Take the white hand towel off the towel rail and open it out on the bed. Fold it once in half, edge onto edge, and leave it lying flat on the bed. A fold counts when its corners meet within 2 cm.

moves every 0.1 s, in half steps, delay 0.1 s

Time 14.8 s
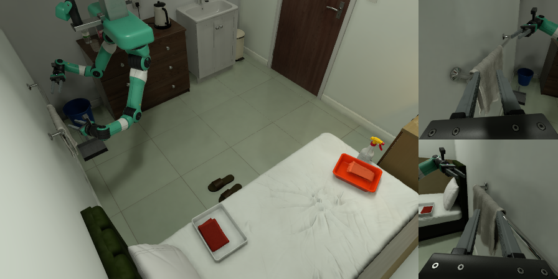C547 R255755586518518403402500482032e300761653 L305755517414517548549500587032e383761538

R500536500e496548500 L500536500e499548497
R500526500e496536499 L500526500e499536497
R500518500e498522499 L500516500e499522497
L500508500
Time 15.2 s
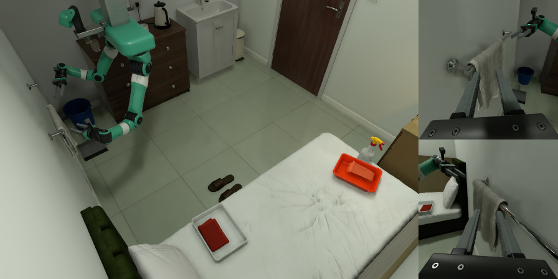C547 R255762586518518403402500482032e300768653 L305761517414517548549500587032e383768538

hold
hold
L500504500
R500508500e500506500 L500508500e500506500
R500518500e500516500 L500518500e500516500
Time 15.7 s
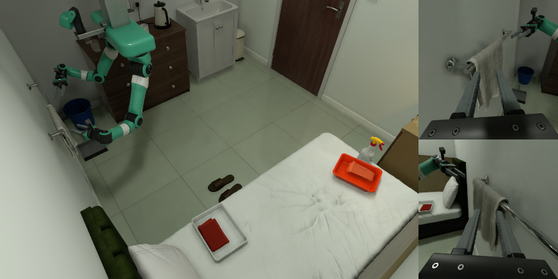C547 R255762586518518403402500482032e300769653 L305762517414517548549500587032e383769538

R500530500e500530500 L500528500e500530500
R500540500e500542500 L500540500e500542500
R500552500e500550500 L500550500e500550500
R500560500e502554501 L500562500e501554503
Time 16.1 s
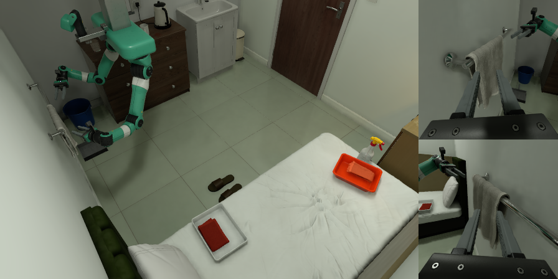C547 R255767586518518403402500482032e300773653 L305767517414517548549500587032e383773538

R500564500e502554501 L500566500e501554503
R500560500e502552501 L500560500e501552503
R500554500e500550500 L500554500e500550500
R500548500e500550500 L500548500e500550500
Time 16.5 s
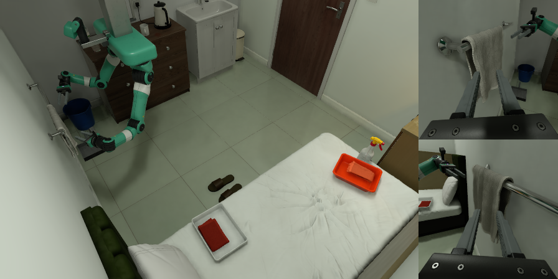C547 R255779586518518403402500482032e300784653 L305779517414517548549500587032e383785538

R500550500e500550500 L500550500e500550500
R500548500e500550500 L500548500e500550500
R500550500e500550500 L500550500e500550500
R500548500e500550500 L500548500e500550500
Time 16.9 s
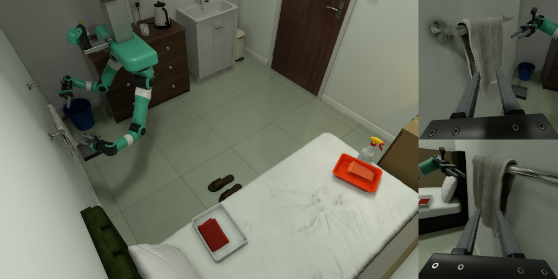C547 R255788586518518403402500482032e300793653 L305787517414517548549500587032e383793538

R500550500e500550500 L500550500e500550500
R500552500e500550500 L500552500e500550500
R500550500e500550500 L500550500e500550500
R500550500e500550500 L500548500e500550500
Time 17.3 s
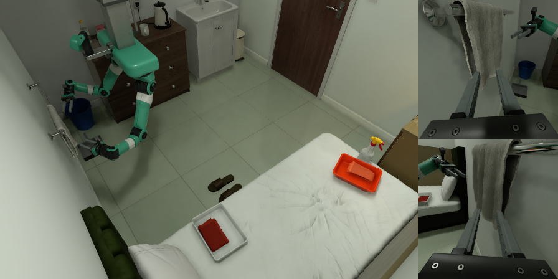C547 R255797586518518403402500482032e300802653 L305796517414517548549500587032e383802538

R500548500e500550500 L500548500e500550500
R500550500e500550500 L500550500e500550500
R500550500e500550500 L500550500e500550500
R500550500e500550500 L500552500e500550500
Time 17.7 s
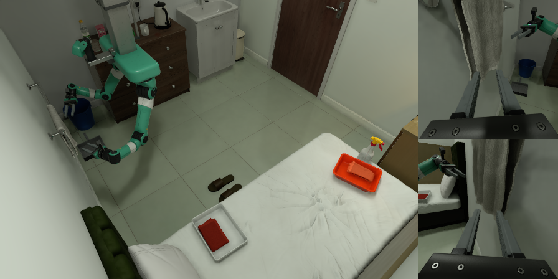C547 R255805586518518403402500482032e300811653 L305805517414517548549500587032e383811538

R500548500e500550500 L500548500e500550500
R500548500e498550499 L500548500e500550500
R500542500e498548499 L500542500e499548497
R500532500e496542500 L500532500e499542497
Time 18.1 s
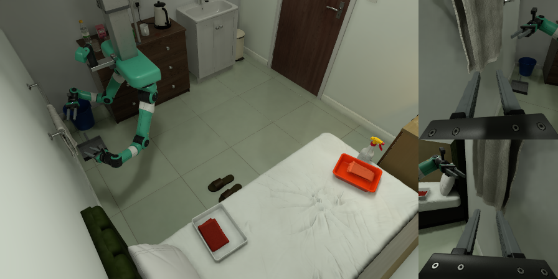C547 R255814586518518403402500482032e300820653 L305814517414517548549500587032e383820538

R500520500e498528499 L500520500e499528497
hold
hold
hold
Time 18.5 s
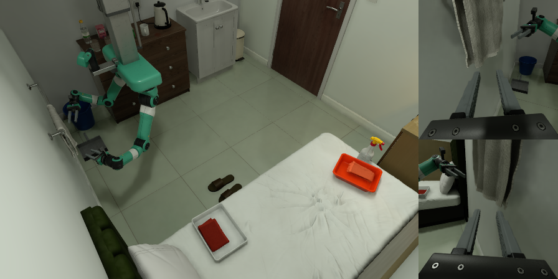C547 R255817586518518403402500482032e300824653 L305817517414517548549500587032e383824538

R486504476 L470508495
R475508452 L439516492
R470508438 L422516493
R473506439 L427514497
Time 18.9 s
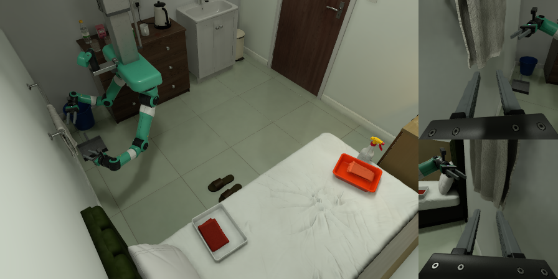C547 R252818579518518403402500481032e297821650 L296819516414517548549500587032e379821536

R487504448 L444508507
R498502454 L457504514
R503502463 L466502517
R507500469 L470500517
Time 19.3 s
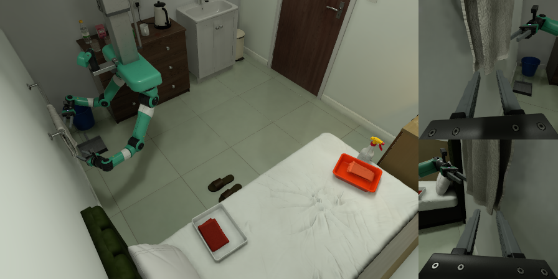C547 R250819571518518403402500481032e295819646 L288820517414517548549500587032e374819536

R510500474 L479500518
R513500477 L482500519
R511502481 L487502517
R509502486 L489502513
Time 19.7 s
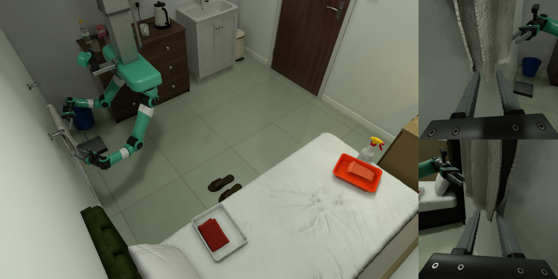C547 R252818567518518403402500482032e296820645 L284820520414517548549500587032e373819537

R505500491
L497500503
hold
R500502500500500500468 L500500500500500500468
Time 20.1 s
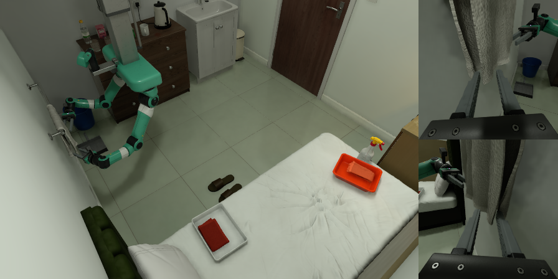C547 R253818565518518403402500482032e297820644 L283820521414517548549500587032e372820538

hold
hold
hold
hold
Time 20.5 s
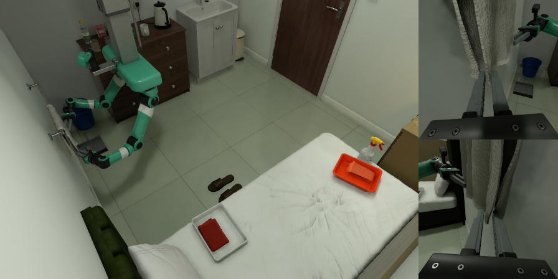C547 R253819565518518403402500482003e297820644 L283820521414517548549500587003e372820538

hold
hold
hold
hold
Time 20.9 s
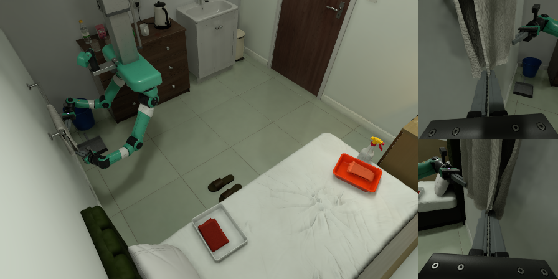C547 R253819565518518403402500482003e297820644 L283820521414517548549500587003e372820538

hold
hold
hold
hold
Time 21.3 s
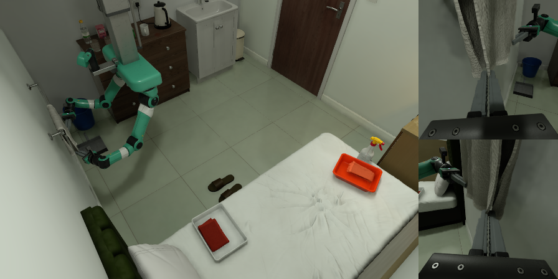C547 R253819565518518403402500482003e297820644 L283820521414517548549500587003e372820538

hold
hold
hold
hold
hold
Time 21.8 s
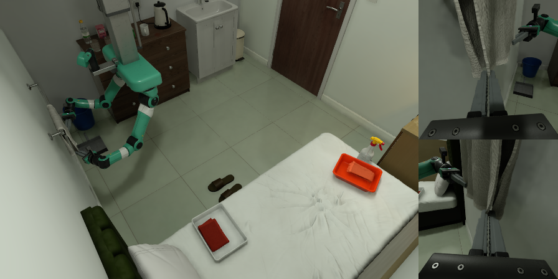C547 R253819565518518403402500482003e297820644 L283820521414517548549500587003e372820538

R522490516501504496500 L524488517504496495500
R541478532503508491500 L546476532507492492500
R557466542505512487500 L563462542508488490500
R557458542505512487500 L564452541510486491500
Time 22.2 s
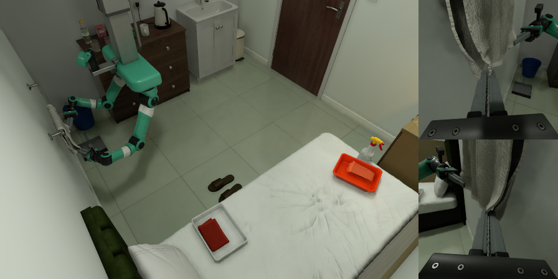C547 R258816570514519403401505486003e302824647 L289816526413519545545496589003e377825543

R548448532503512486500 L552442534512486491500
R539440527503512486500 L543434527514486490500
R533428525502514484500 L536424524516486491500
R530416524502516482500 L534414519518486492500
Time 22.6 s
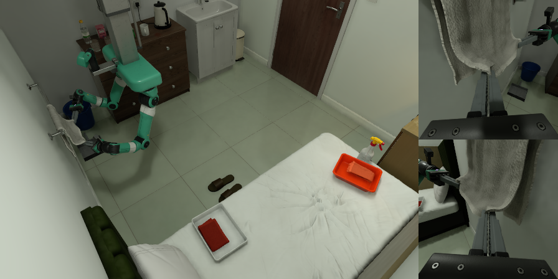C547 R266805575508521403401513495003e307827649 L298805531410522538536486592003e381828547

R525400520501516479500 L528398517517486494500
R522386516499516478500 L523386513519484494500
R517378513499514480500 L516380510519484494500
R512378509498512482500 L511378506518486496500
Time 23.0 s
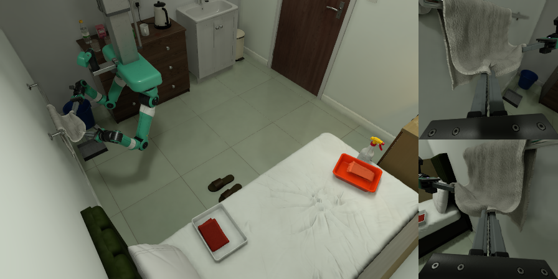C547 R270786579500521402403525505003e300823648 L302786534408522531526475593003e378823540

R505380504497510484500 L506380502516490497500
R500384500495510485500 L500384500515492499500
R495386496494508487500 L495386496513492500500
R493388495496508488500 L491388495513492500500
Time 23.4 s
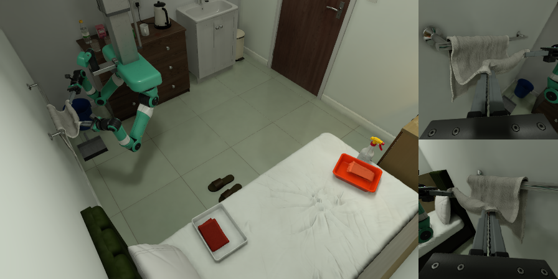C547 R270766579496520402406533510003e286811645 L303766534406521528520467592003e370810528

R488388491495506490500 L488388491512492502500
R484388490495506490500 L484388490512494502500
R480386486495506492500 L480386486510494502500
R478392484496504492500 L476394485508496501500
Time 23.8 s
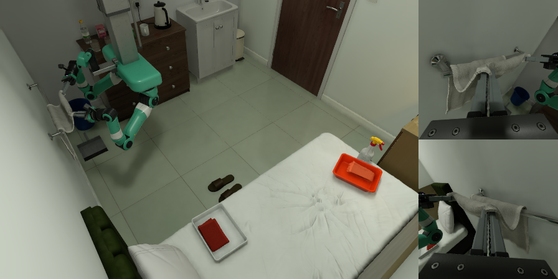C547 R268746578494518402409540513003e275793641 L300746532405519525516460590003e363793519

R483426487 L481426489
R491464495 L491464495
R498492499498502499500
hold
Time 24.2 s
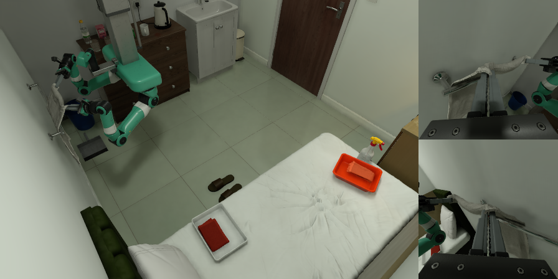C547 R266736576493517402410541513003e272784639 L298736531405518525516459590003e360784517

R500500500
hold
hold
hold
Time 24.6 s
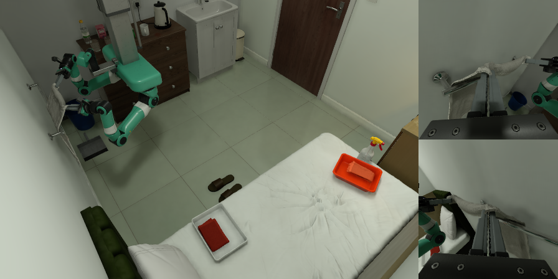C547 R266736576493517402410541513003e272784639 L298736531405518525516459590003e360784517

hold
hold
hold
hold
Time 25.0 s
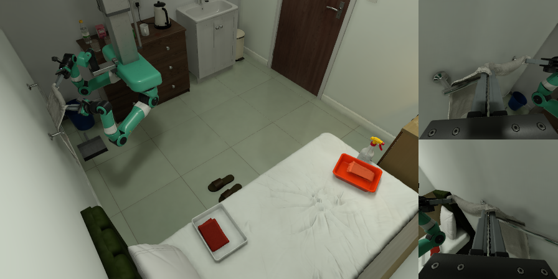C547 R266736576493517402410541513003e272784639 L298736531405518525516459590003e360784517

hold
hold
hold
B496500500
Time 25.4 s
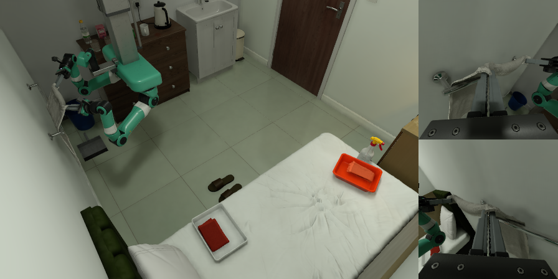C547 R266736576493517402410541513003e272784639 L298736531405518525516459590003e360784517

B488500500
B477500500
B465500499
B455501499
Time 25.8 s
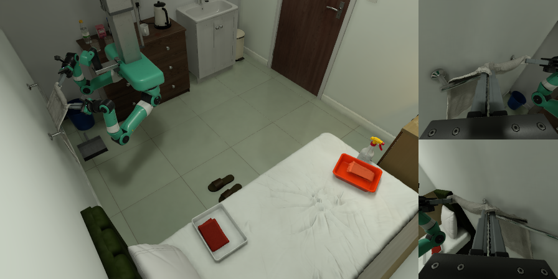C547 R272736581493517402410541513003e279784644 L305736535405518525516459590003e367784522

B446501499
B439500499
B434500499
B432500499
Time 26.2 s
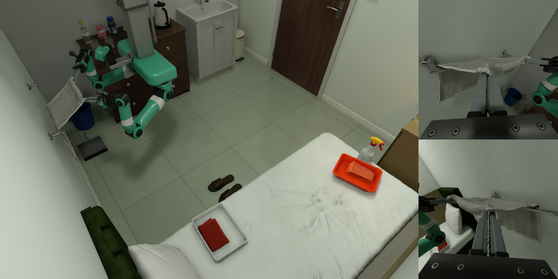C547 R292736595493517402410541514003e299784659 L325736550405518525516459590003e386784536

B431500499
B432500499
B434500499
B439500499
